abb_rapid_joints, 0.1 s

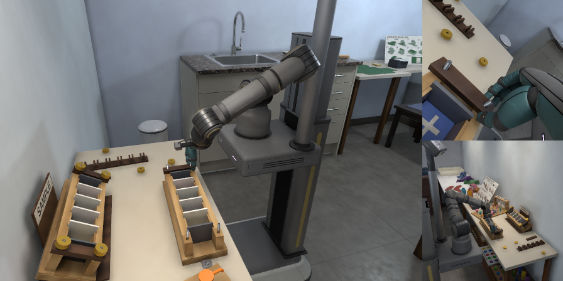R joints -103 54 -72 114 20 68 111, 341 157 75, 4 0 -100, 0 -100 0, 17, tips 13 25 105, 20 55 106, 5 55 105. Torso joints 507. Base. Camera 505 902 540, -26 -86 -44, -96 29 1
MoveAbsJ [-103.4,54.4,-71.9,114.0,20.2,68.1,111.2], vmax, fine, tool0;
g_MoveTo 17.5;
Set_thumb [12.9,24.8,104.6];
Set_index [19.9,54.7,105.5];
Set_middle [4.7,55.1,104.7];
Set_torso [507.2];
Set_base [0.0,0.0,0.0];

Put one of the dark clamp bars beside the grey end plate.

MoveAbsJ [-103.3,54.3,-72.0,113.8,20.1,68.3,111.1], vmax, fine, tool0;
g_MoveTo 19.3;
Set_thumb [13.0,23.4,104.6];
Set_index [19.9,56.4,105.5];
Set_middle [4.7,56.7,104.7];
Set_base [0.1,0.1,0.0];
